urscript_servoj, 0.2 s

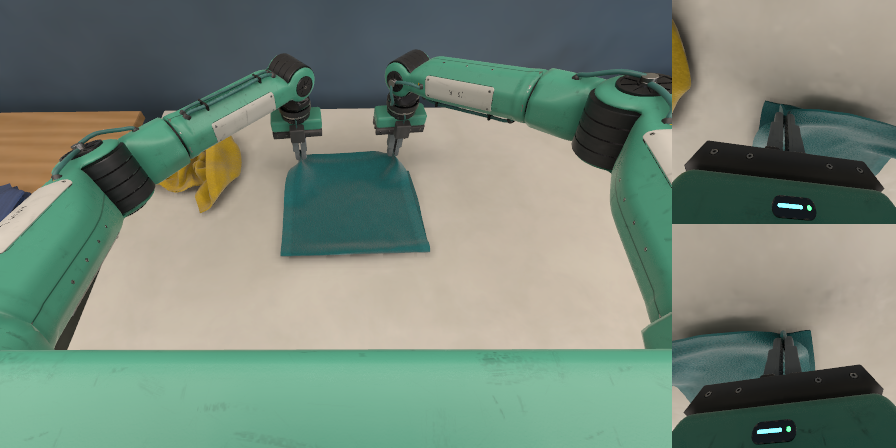R joints 82 20 -102 62 -90 74 -143, 726 -146 72, -1 0 -100, 9 -100 0, 4. L joints 67 15 -73 63 65 -89 51, 712 88 73, 0 0 -100, 10 -99 0, 4. Torso joints 689. Base. Head 0 57. Camera 127 0 666, 54 0 -84, 0 -100 0
servoj([1.4286, 0.3539, -1.7811, 1.0811, -1.5654, 1.2834, -2.4964]) # right
rq_move(245) # right
servoj([1.1642, 0.2651, -1.2697, 1.1064, 1.1323, -1.5484, 0.8872]) # left
rq_move(245) # left
set_torso([0.689])
set_base([0.000, 0.000, 0.0000])
set_head([-0.0017, 1.0001])

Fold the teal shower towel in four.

servoj([1.4782, 0.4271, -1.7852, 1.2515, -1.5963, 1.2846, -2.3876]) # right
rq_move(255) # right
servoj([1.1704, 0.3212, -1.2571, 1.2643, 1.1217, -1.5900, 0.9650]) # left
rq_move(255) # left
set_base([0.000, 0.000, 0.0003])
